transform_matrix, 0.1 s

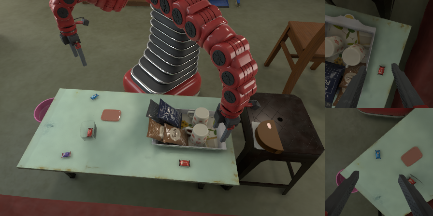R 510 -7 280, 2 1 -100, 0 100 1, 80. L 292 674 234, 0 -1 -100, 44 90 -1, 51. Camera 699 818 870, -40 -46 -79, -76 65 0
right matrix: -1.000 -0.001 0.016 0.510 -0.001 1.000 0.006 -0.007 -0.016 0.006 -1.000 0.280; gripper: 0.080
left matrix: -0.900 0.437 -0.004 0.292 0.437 0.899 -0.007 0.674 0.001 -0.008 -1.000 0.234; gripper: 0.051

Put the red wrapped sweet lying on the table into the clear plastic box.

right matrix: -1.000 0.000 0.016 0.510 0.000 1.000 0.005 -0.007 -0.016 0.005 -1.000 0.280
left matrix: -0.815 0.580 0.000 0.346 0.580 0.815 -0.001 0.648 0.000 -0.001 -1.000 0.210
